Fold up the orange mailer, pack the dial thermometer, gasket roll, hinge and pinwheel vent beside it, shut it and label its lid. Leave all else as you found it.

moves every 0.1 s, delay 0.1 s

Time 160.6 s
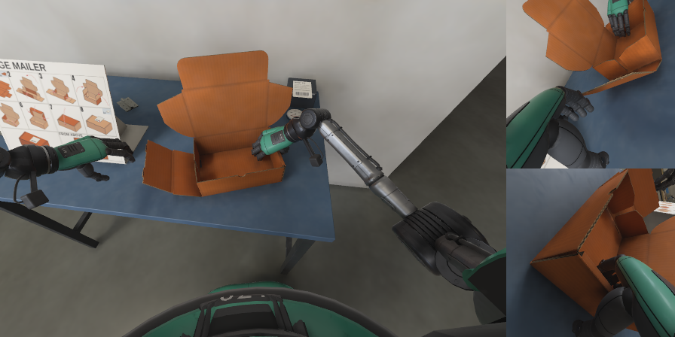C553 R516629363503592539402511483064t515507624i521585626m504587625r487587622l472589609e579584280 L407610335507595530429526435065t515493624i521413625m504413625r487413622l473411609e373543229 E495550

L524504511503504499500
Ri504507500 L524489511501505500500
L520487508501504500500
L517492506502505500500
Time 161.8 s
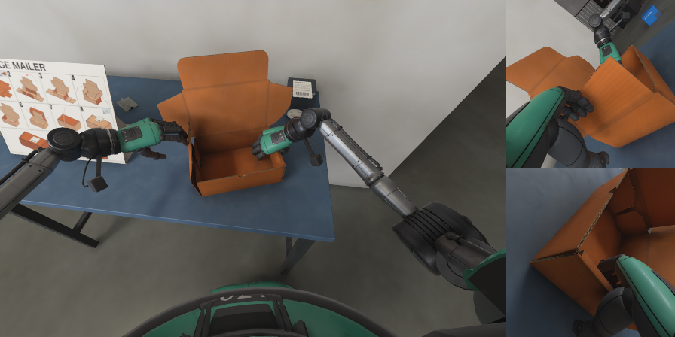C553 R516629363503592540402511483065t515507624i521586625m504587625r487587622l472589609e579584280 L446603348533584543417548470065t515493624i521414625m504414625r487413622l473411609e386570243 E495550

L528520508506502492500
L524520506504500496500
L520518505501499502500i500497500
Ri504509500 L515516504499498509500t500498500i500500501m500501500r500501500l499499500
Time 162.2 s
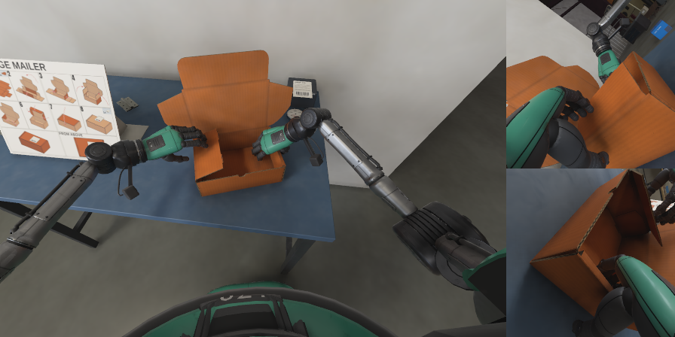C553 R516629363503592540402511483065t515507624i521586625m504587625r487587622l472589609e579584280 L458611351542577548422558477065t515493624i521414625m504414625r487413622l473411609e397581245 E495550

L509513502497499513500
L504511500496501515500
L502510500495501516500i501502500
L502510500495501516500t500496500i501498500m500503500r500503500l501502500e493486515
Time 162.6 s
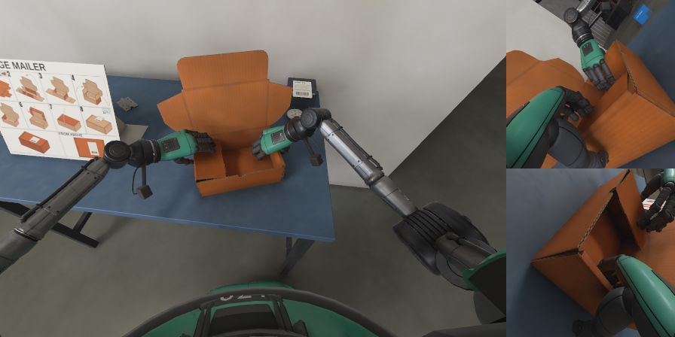C553 R516629363503592540402511483065t515507624i521587625m504587625r487587622l472589609e579584280 L461616352526585545412540474063t515492624i520414626m504414625r487414622l472410609e395579249 E495550

L501509500496501514500t500494500m500505500r500505500l501504500
L501508500496502512500m500505500r500505500l500503500
L500508500495502511500i500502500m500501500l499502499
L499508501496501511500t500495500i500504500r500501500
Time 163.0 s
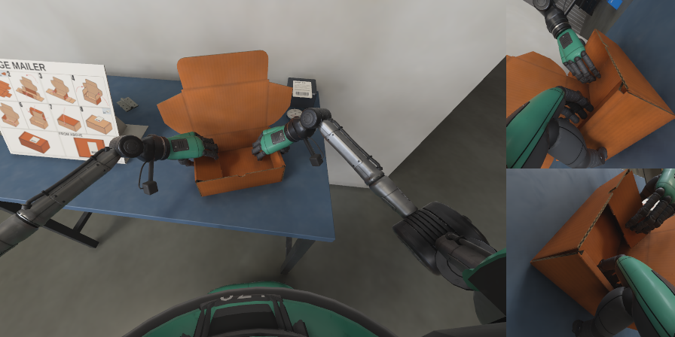C553 R516629363503592540402511483065t515507624i521587626m504587625r487587622l472589609e579584280 L461620351509592539406520474057t515487624i521412626m504418625r487419622l473417611e394574255 E495550

Ri503508500 L499508501497501509500
L499508500497501506500t500494500i500504500m500503500r500502500l500502499
L498509500497501505500i500504500m500504500r500503500l500503500
L497509500497502505500t500496500i500505500r500503500l500504500
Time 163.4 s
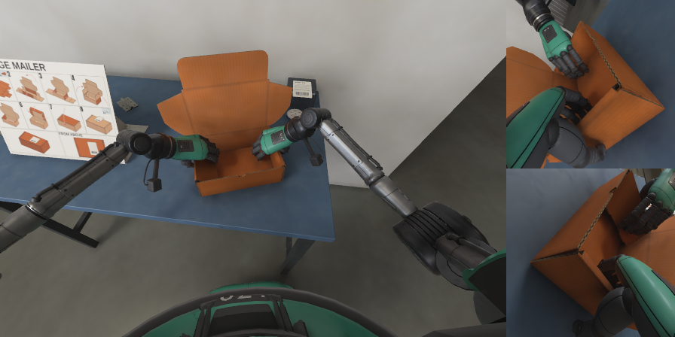C553 R516629363503592540402511483065t515507624i521586626m504587625r487587622l472589609e579584280 L460623350499594535404508475049t515481624i521415626m504419625r488420622l473418609e395574258 E495550

L497507500497502504500t500496500i500505500m500504500r500504500l500503500
Ri504509499 L497507500498501503500t500496500i500504500m500504500r500504500l500503500
L497507500498501502500t500496499i500504499m500504499r500504500l500503500
L496507500498501502500t500496499i500505499m500504499r500504500l500504500
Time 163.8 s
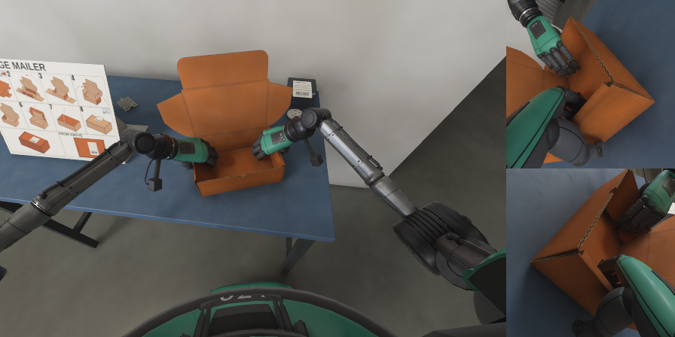C553 R516629363503592540402511483065t515507624i521587625m504587625r487587622l472589609e579584280 L459626350494595532403502477040t515477624i521420626m504423625r488425622l473422609e396573260 E495550

L495508500t500496500m500504500r500503500l500504500
L496509500t500497500i500503500
L497507501t500496499i500503500m500503500r500502500l500502500
L498503501t500495499i500505500m500504500r500503500l500503500
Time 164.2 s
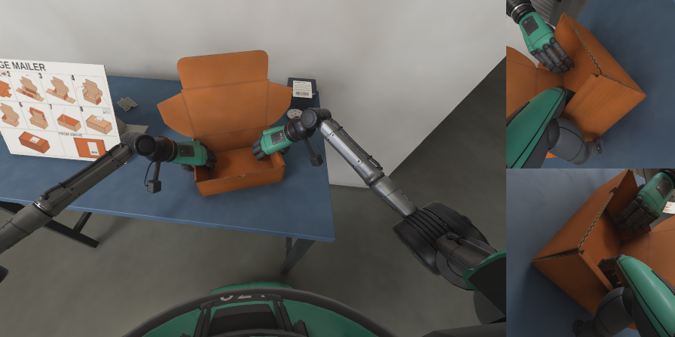C553 R516629363503592540402511483065t515507624i521587625m504587625r487587622l472589609e579584280 L457629349493595530403500477032t515472624i521425625m504426625r488428622l473426609e396574260 E495550

Ri504508500 L497501501t500494499i500505500m500505500r500503500
L497500501t500494499i500505500l500502500
Lt501494499i500506499m500505499r500503500l500503500
L497499501t501494499i500507499m500506499r500503499l500503500
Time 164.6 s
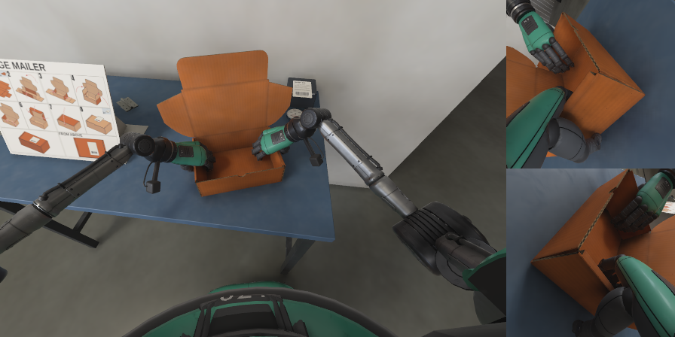C553 R516629363503592540402511483065t515507624i521587625m504587625r487587622l472589609e579584280 L457629349493595530403500478023t516466622i521428625m504429626r488430622l473429609e396574260 E495550

L497498501t501493498i500508499m500507498r500503499l500503500
L498497501t500492498r500503499l500502500
L499497501502500501500t500491497i500508498m501507498l500502500
L499497501504500501500t500490497i500508498m501507498l500502500
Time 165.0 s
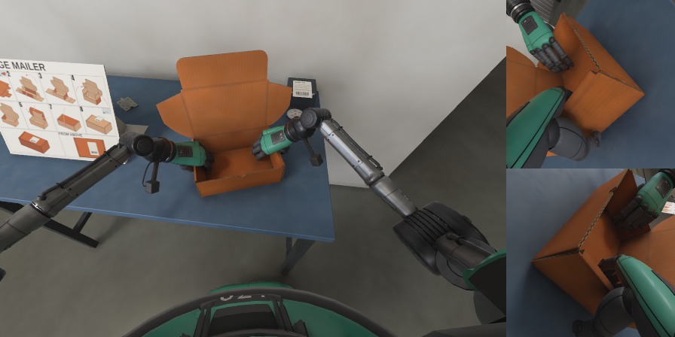C553 R516629363503592539402511483065t515507624i521588625m504587625r487587622l472589609e579584280 L456629349493595530403500478017t516463622i521431625m504431625r487432621l473433609e396573260 E495550

Lt501489496i500509498m500508498r500502500l500502500
Lt501488496i500509498r500502500
Ri504507501 Lt501487495i499510498m500508498r500503499l500501500
Ri504506501 Lt501486495l500501500
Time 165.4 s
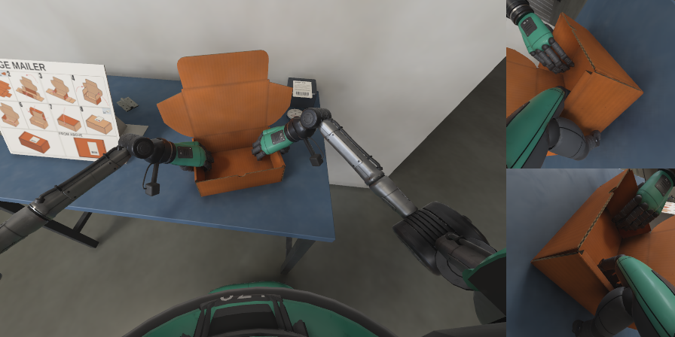C553 R516629363503592539402511483065t515507624i521588625m504587625r487587622l472589609e579584280 L456629349492594533403500478014t516462622i521433625m504433625r487434622l473435609e395573259 E495550

Lt501484493i499511497m501509497r500503499l500502500
Lt501483493i500511497
Lt501482493i500512497m500509497
Lt501484493i500510497m500508497
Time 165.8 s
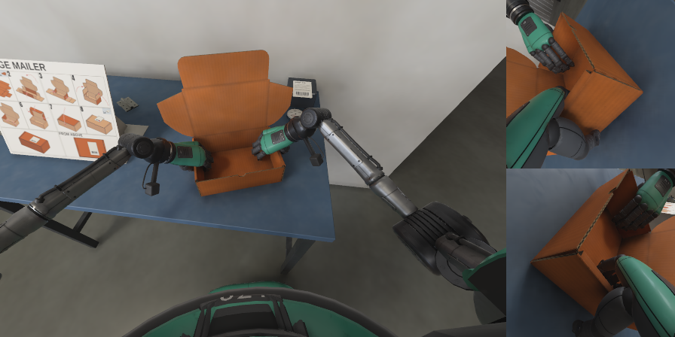C553 R516629363503592539402511483065t515507624i521587626m504587625r487587622l472589609e579584280 L456629349492594533403500478012t516461622i521434625m504434626r487435621l473436609e395573259 E495550

Ri504507499 L501500502t500493498i499504499m500503499r500501500
L502502502499500499500t500501500i499499500m500499500r500499500l500499500
L503503502498500499500
L503503502497500499500t499502501m500502499r500501501l500501500
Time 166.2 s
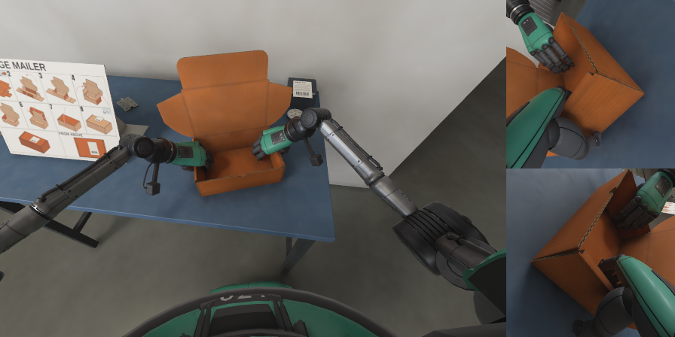C553 R516629363503592539402511483065t515507624i521587625m504587625r487587622l472589609e579584280 L456629349493594532402500478016t516464623i521433625m504433626r487434621l473436609e396574259 E495550

Lt500486496i500509498m500506498r500505501
L501503501499500500500t502472488i500516495m500509497
Ri504506500 L499503501t504464482i500518494m500509497
Lt504467483i500514495r501507498
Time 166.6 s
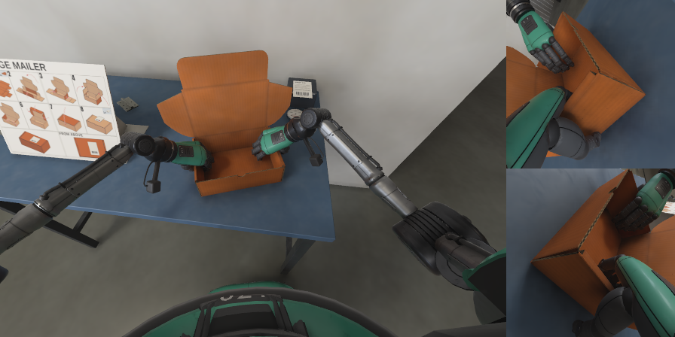C553 R516629363503592540402511483065t515507624i521587625m504587625r487587622l472589609e579584280 L456629350493595530403500478010t516462623i521438624m504438624r487438622l473437609e396574260 E495550

L502500501m500507497r501507497
Lt504471485r501507497
L502499501i499513495
L502498501
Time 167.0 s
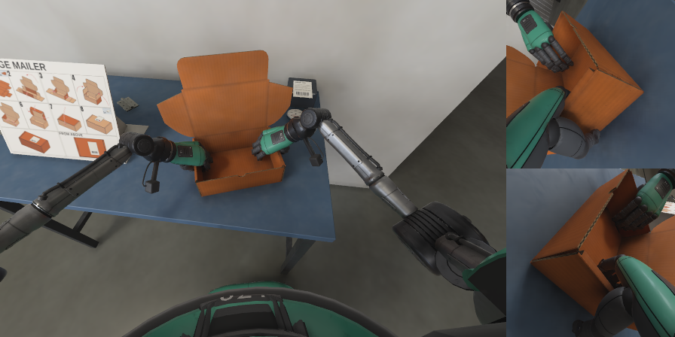C553 R516629363503592540402511483065t515507624i521587625m504587625r487587622l472589609e579584280 L456629349493595530402500478006t516460622i521439624m504439624r488439622l473437609e396574260 E495550

L502497501m501506498
L502496501
L502497501502500500500
L503497500503500500500
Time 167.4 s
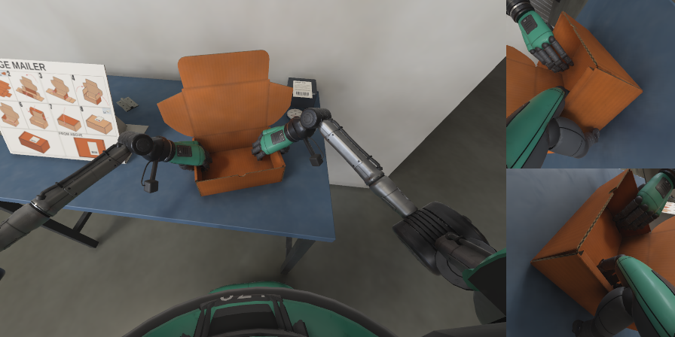C553 R516629363503592539402511483065t515507624i521587625m504587625r487587622l472589609e579584280 L456629349493595530402499478004t516458622i521439624m504439624r488439622l473437609e396573260 E495550

L503498500503500500500
hold
hold
L501499501508500501500
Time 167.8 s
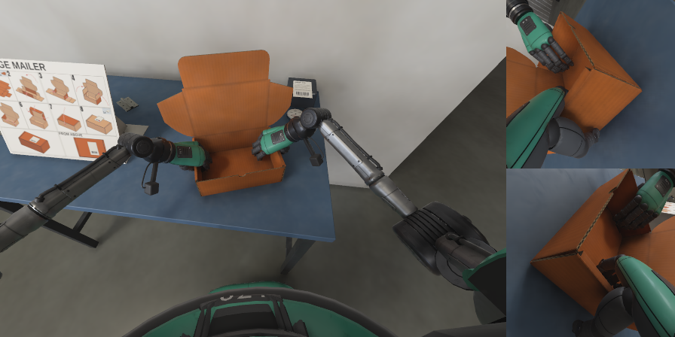C553 R516629363503592539402511483065t515507624i521587625m504587625r487587622l472589609e579584280 L456629349492594533402499478004t516458622i521439624m505439625r488439622l473437609e395573259 E495550

L499500500514500502500t503478489i500509497m500504498
L499501500517500503500t502482492i500507498r500505498
L500502500518500503500t500484493i499506499m500503499
L500506500518500503500t497485494i499504499m500501500r500503499
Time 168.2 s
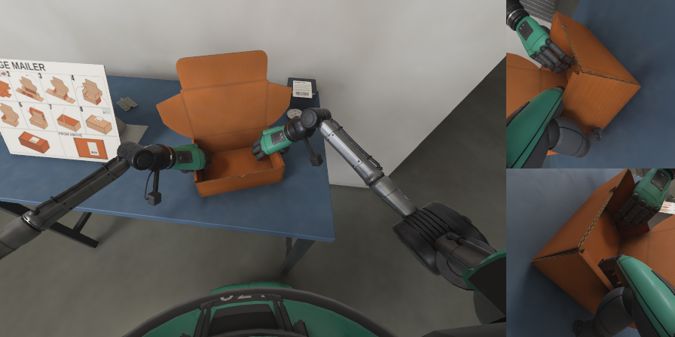C553 R516629363503592539402511483065t515507624i521588625m504587625r487587622l472589609e579584280 L455628350488587548403499477005t520460623i521440624m505439624r488440621l473437609e393574255 E495550

L499511499517501503500t495486494i499502499
Ri503505500 L499515499515501503500t496486494i500503498m500501499r500501500
Ri503504500 L498520498513501503500t496487494i500502499
L498522498512502502500
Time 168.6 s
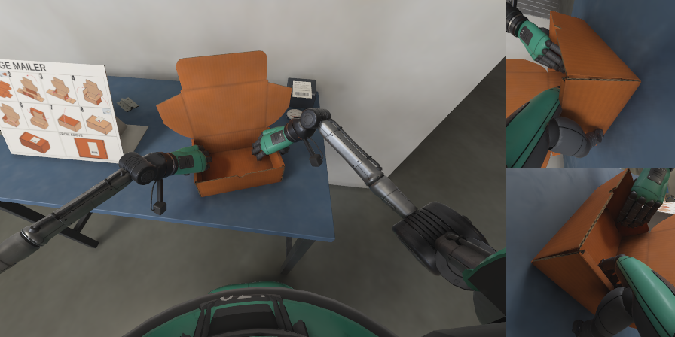C553 R516629364503592540402511483066t515507624i521588625m504587625r487587622l472589609e579584281 L455627351484577561403500476006t521462623i521441623m505440624r488441621l473437609e393576250 E495550

L498525497510503502500t496487495
L497526497
Ri504503501 L497528497
hold
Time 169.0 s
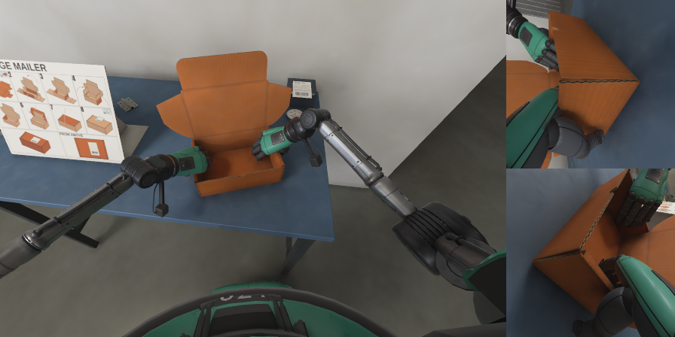C553 R516629364503592540402511483065t515507624i520588625m504587625r487587622l472589609e578584281 L455627352484576563403500475007t521463623i521442623m505441623r487441621l473437609e393577250 E495550

Lt496487495
R499502503499500500500i505503500 L499502503500500500500t496491497i500499501m500499501r500499500
Lt495499500i500497502m499498502r500497500l499499500
Lt497506502i500497502m499497502r500496500l499498500
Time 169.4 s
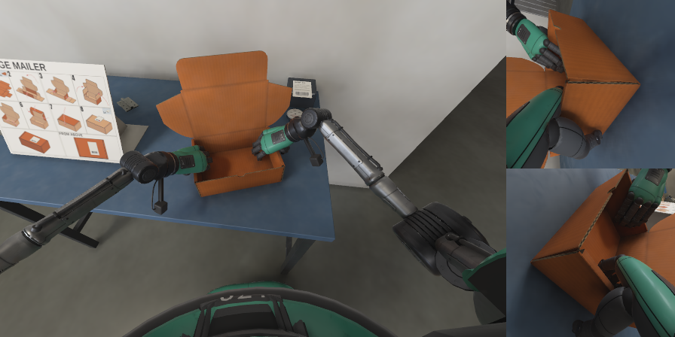C553 R516628363502592539402509483065t515507624i523587626m504587625r487587622l472589609e579584280 L456626351483580558403499474007t518463623i521441624m505440624r487440621l473437609e393576250 E495550

Lt497506501i500497501l500498500
Lt498506501m500499500
Ri501503500 Lt499502500
Ri500502500
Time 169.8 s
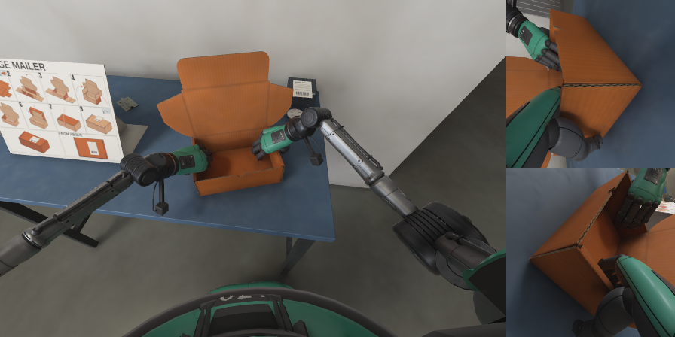C553 R516628364502592539402510483066t515507624i524588626m504587625r487587622l472589609e579584280 L456627352484577562403500475016t515469625i521438625m504438625r487437621l473435609e393576249 E495550

R500505499500500498500
R502510496501499495500i499501500
R503512495501499494500i499501499
R503513497
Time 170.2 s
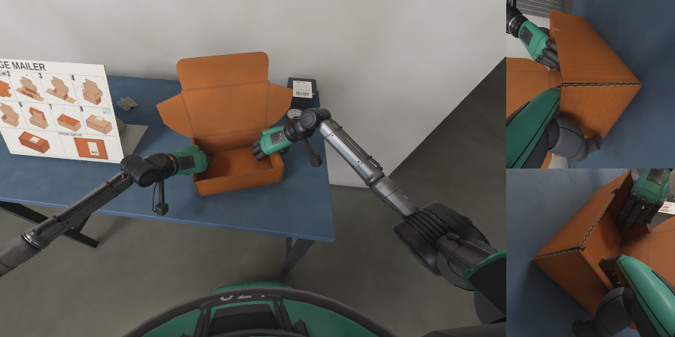C553 R516629363504591541402512482066t515507624i520588625m504587625r487587622l472589609e579584280 L456627352485576563403501476016t515469624i521438625m504438625r487437621l473435609e393576249 E495550

Ri502500500
Ri503499501
hold
R503506499498501497500 L501499498t500504500i500496500m500495500r500495500l500495500
R503493498497503497500i504499501 L505487493499499500500t500510500i500490500m500490500r500490500l500490500
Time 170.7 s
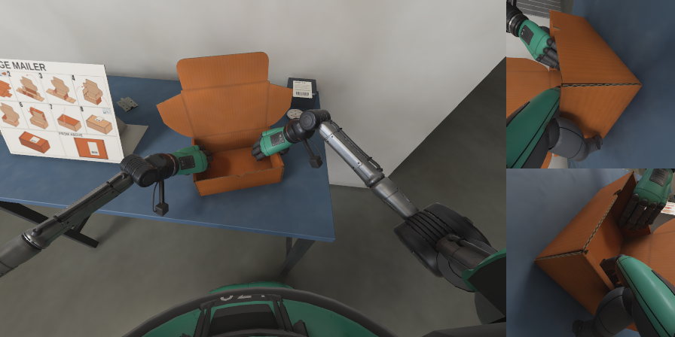C553 R516629363504591541402513482066t515507624i519588624m504587625r487587622l472589609e579584280 L456627352485576563403501475016t515469624i521438625m504438625r487437621l473435609e393576249 E495550

R502475498497505499500i504498501 L507473490497497499500t500512500i500488500m500487500r500489500l500489500
R500456498497507501500 L505463490492494497500r500491500l500491500
R502450495495509503500t500496500i499503500m500504500r500504500l500504499 L502461491487491496500
R505455491494513504500t500490500i499510500m500510500r500510500l500508497 L500464491486490495500
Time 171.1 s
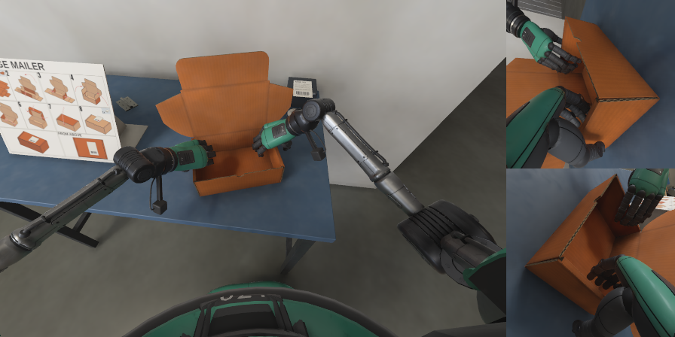C553 R517619361507593536401512489065t515507624i523587626m504587625r487587622l472589609e581582280 L458617347483580558404501471039t515480624i521426625m504425625r487426621l473424609e392575248 E495550

R509463489494516504500t500485500i499515500m500515500r500515500l500511495 L499469491487489494500t500503500i500497500m500498500r500498500l500498500
R513472488494517504500t500485498m500515500r500515500l500508496 L497474489489487494500t500508500i500492500m500493500r500493500l500494500
R514478486494517504500t500491498i499508498l500507496 L495478488491486495500t500513500i500487500m500488500r500487500l500490500
R514482485495517503500l499506497 L494483487492485495500t501517500i500484500m500484500r500484500l500488498
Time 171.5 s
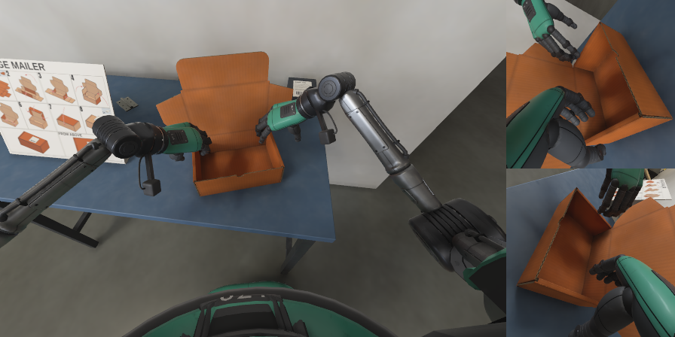C553 R521602356508596526401505510095t515492624i522602625m504602625r487602622l473598606e585581279 L457603342483591539411502455047t514484624i521422625m504422625r487421621l473420609e391572251 E495550

R514484486495517503500t500498500 L494485486492485494500t501518500i500484500m500483500r500485500l500487496
R514485487495516503500l499505497 L493486486492485494500t500518499i500487500m500482500r500483500l499485494
R513487488495514503500 L493486487493485495500t500512498i500491500m500487500
R510490491496511502500 L494487487493485496500i500494499r500492500l499493496
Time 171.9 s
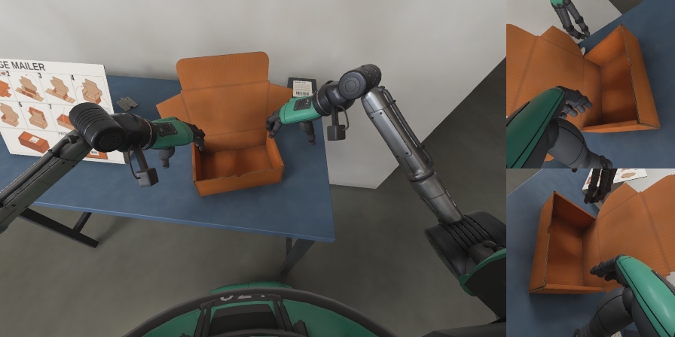C553 R527595350508598517406502534096t515487623i520601626m504606625r487606622l472603603e590581275 L455596336484596524423503436090t515506624i521401625m504401626r487401622l473403606e389571250 E495550

R506494494497507501500l499502499 L494489488494487496500i500496499
R503497498 L495492491495490497500
R501499500500501500500 L497495494497494498500l501501501
R500500500 L499497498499497499500
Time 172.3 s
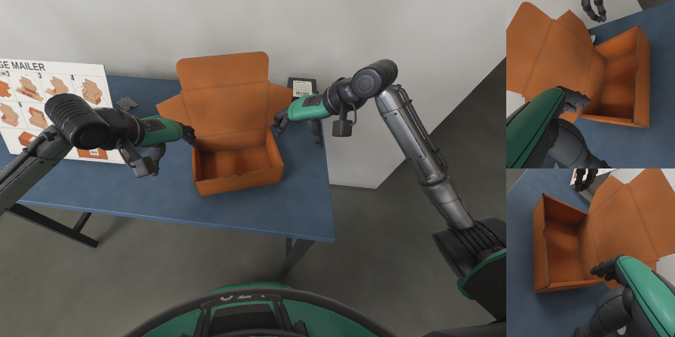C553 R530592347508599512411502545096t515488623i520601626m504606625r487606622l472603603e592581273 L452592331486598512437501422096t515512623i521395624m504394626r487393622l472396602e388570248 E495550

Ll500501501
L500500500l500499500
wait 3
L501499499
R501500499
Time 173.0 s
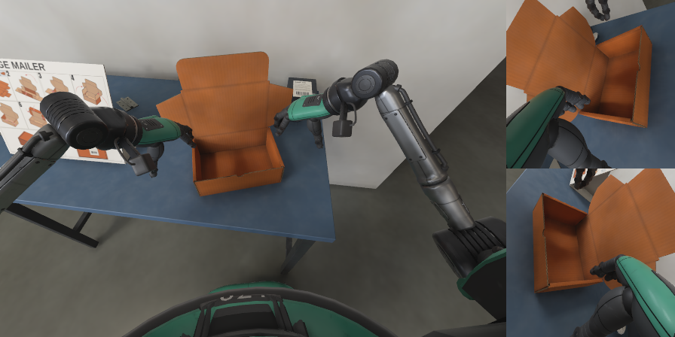C553 R530592347508599512411502545096t515488623i520601626m504606625r487606622l472604602e592582272 L452591330487599511439501420096t515512623i521394624m504394626r487393622l473397603e388570248 E495550

L501499499
hold
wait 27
R500499500 L500499500
Re497504502
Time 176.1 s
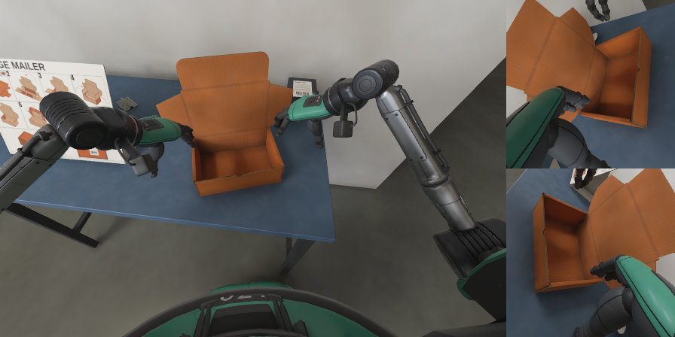C553 R530592347508599512411502545096t515488623i520601626m504606625r487606622l472604602e592582272 L452591329487599511439501420096t515512623i521394624m504394626r487393622l473397603e388570248 E495550

R500499500e497507504 L500499500e500506503
Re499508506 Le500509505
Re500508507 L500498500e500510506
R500498500e500510508 Le499511508
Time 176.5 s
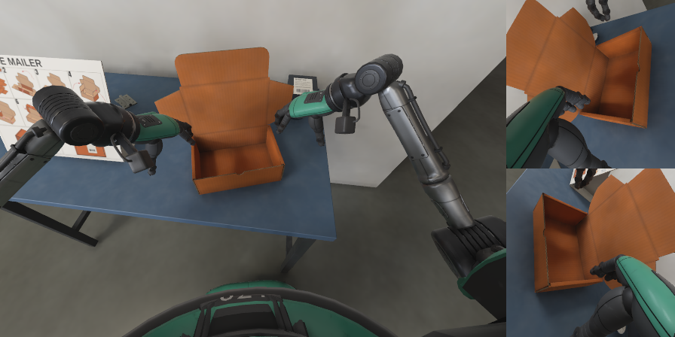C554 R530589346508599512411502545096t515488623i520601626m504606625r487606622l472604602e592581273 L452588329487599511439501420096t515512623i521394624m504394626r487393622l473397603e388569249 E495550

Re499512510 Le499512509
Re499514512 Le499514511
Re499514513 Le499516512
Re499515514 Le500517514
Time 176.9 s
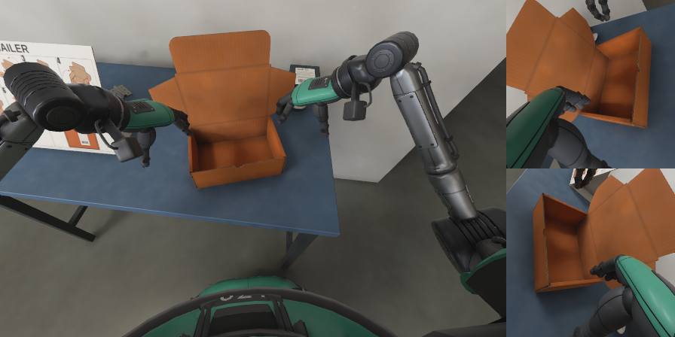C555 R530582344508599512411501545096t515488623i520601626m504606625r487606622l472604602e592579274 L453581326487599511439501420096t515512623i521394624m504394626r487393622l473397603e388568250 E495550

Re498515515 L500498500e500517515
Re498516516 Le500517516
Re498516517 Le500517517
Re497516518 Le501518518
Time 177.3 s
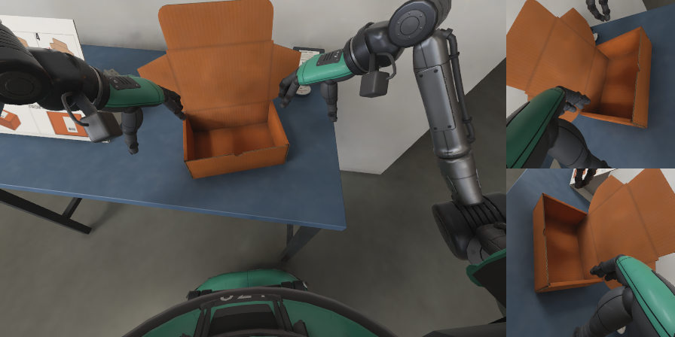C557 R531572340508599512411502545096t515488623i520601626m504606625r487606622l472604602e591576277 L453571323487599511439501421096t515512623i521394624m504394626r487393622l473397603e388565252 E495550

Re497515518 Le501517519
Re497514518 Le501517519
Re497514518 Le502516520
R500500499e496514519 L500500500e502516521
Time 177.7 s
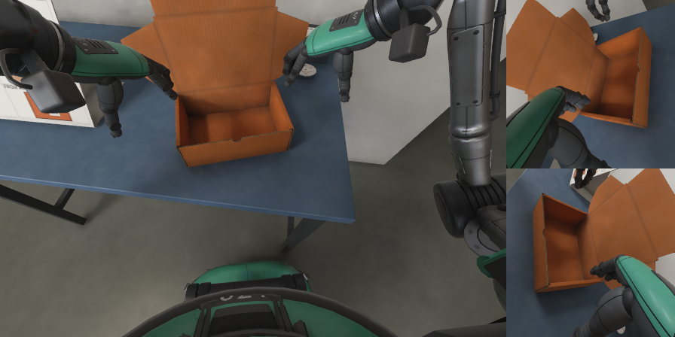C560 R531561336508599512411501545096t515488623i520601626m504606625r487606622l472604602e591572280 L453560318487599511439501420096t515512623i521394624m504394626r487393622l473397603e389562255 E495550

Re496514520 Le503516522
R500500500e496512519 Le503514521
Re496509516 L500500500e502511517
R500500500e497507512 Le502508513
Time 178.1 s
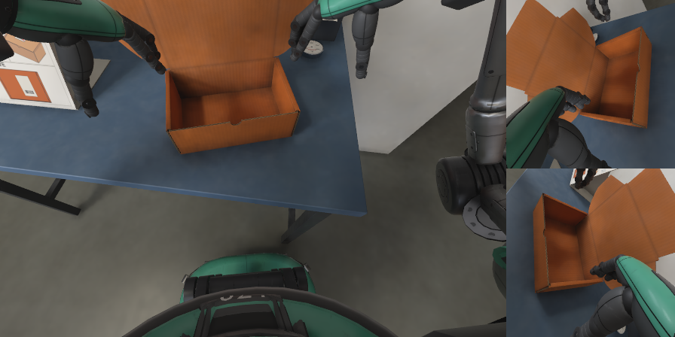C563 R532550331508599512411502545096t515488623i520601626m504606625r487606622l472604602e590567283 L454549313487599511439501421096t515512623i521394624m504394626r487393622l473397603e390558260 E495550

Re497506509 Le502507511
L500501500
R500501500e499503505 L500501500499500500500e501503505
Le500502503
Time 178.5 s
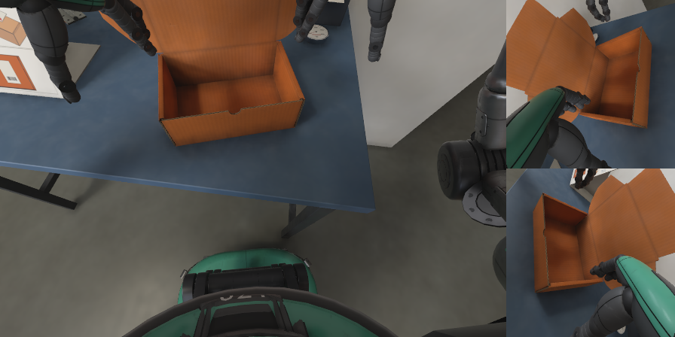C564 R532545328508599512411502545096t515488623i520601626m504606625r487606622l472604602e589564285 L454544311487599511439501421096t515512623i521394624m504394626r487393622l473397603e391555262 E495550

hold
hold
hold
hold
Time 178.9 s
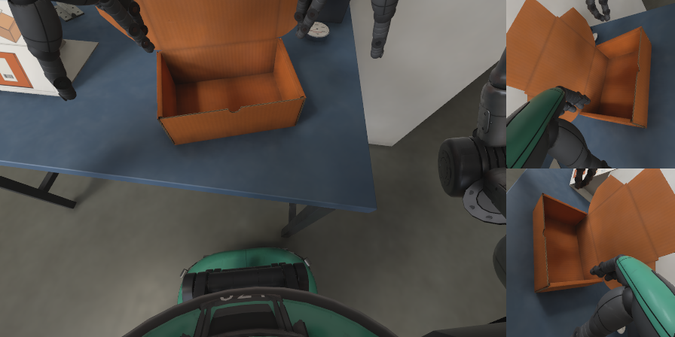C564 R532544328508599512411501545096t515488623i520601626m504606625r487606622l472604602e589564285 L454543311487599511439500421096t515512623i521394624m504394626r487393622l473397603e391554263 E495550

hold
hold
hold
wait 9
R511503508501498499500t500505501i501498500m500495500r500495500l500496502e515494495
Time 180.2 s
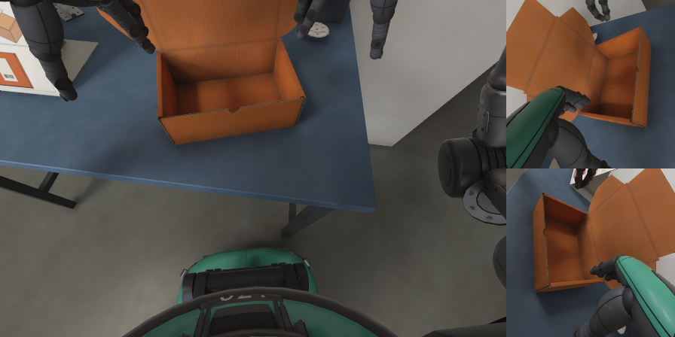C564 R532544328508599512411502545096t515488623i520601626m504606625r487606622l472604602e589564285 L454543311487599510439500421096t515512623i521394624m504394626r487393622l473397603e391555263 E495550

R522506518502496498500e531487488
R531508526503494498500t500505501m500495500l500498501e538480484
R535508532505493498500t500504500m500496500r500496499e532482484
R535507536506492498500t500503500i500504498
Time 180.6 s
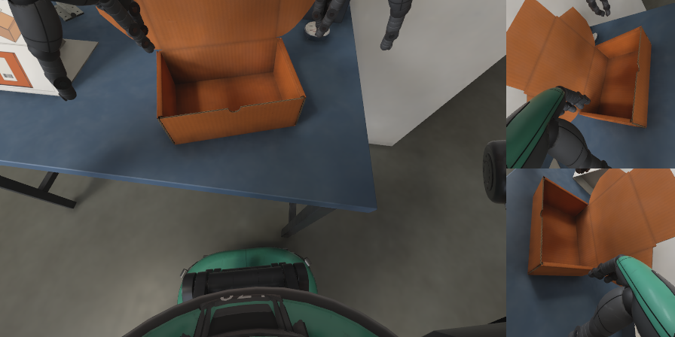C564 R542547337510598516408503539090t515493624i521595627m504601625r487601622l472601604e599558281 L454543311487599510439500421096t515512623i521394624m504394626r487393622l473397603e391554263 E495550

R531506539507491498500i500505498r500498500l500503499
R525505543507490498500t500506501m500498500
R518504547508489499500t500500501i500507498m500499500l500501500
R508503548509489499500t500499500i500504498l500496502
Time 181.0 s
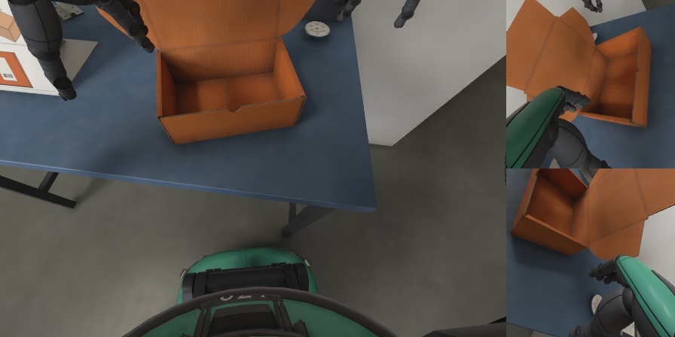C564 R554549355509596527403502526084t515498625i521596627m504598625r487599622l472603603e603555280 L454543311487599510439500421096t515512623i521394624m504394626r487393622l473397603e391554263 E495550

R497502549509489499500
R486502547508490500500l500499501
R478504544506492500500l500500501
R477513539505495499500i500504498l500499501
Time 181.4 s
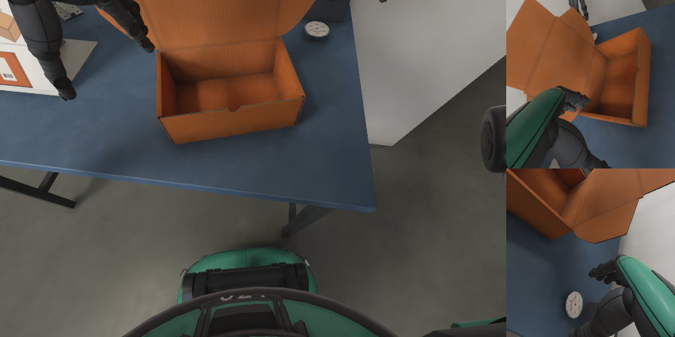C564 R552551376503592538401499511086t515496624i521595627m504597625r487599622l472600605e594550290 L454543311487599510439500421096t515512623i521394624m504394626r487393622l473397603e391554263 E495550

R481524533504497499500t500502500i500508498e474499515
R489535527502498499500t500508501i500505499m500498500e479505508 L500500500
R496540522t500513502i500501500m500497501
R500535516t500498500i500499499m500501500
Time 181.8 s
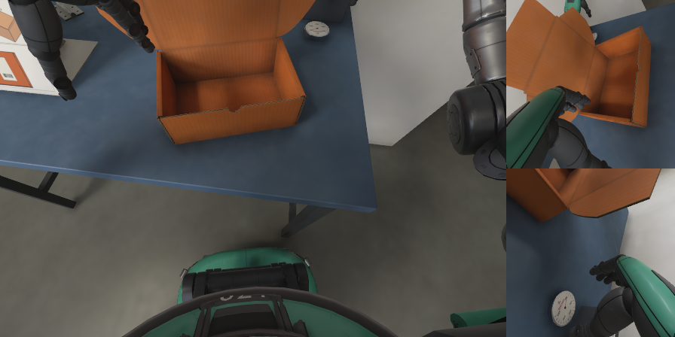C564 R546562390503591541400500506083t515500625i521600626m504597625r487599622l472599605e583549297 L454543311487599510439500421096t515512623i521394624m504394626r487393622l473397603e391554263 E495550

R499525511t500493499i500500499
R499513505i500500499
hold
hold
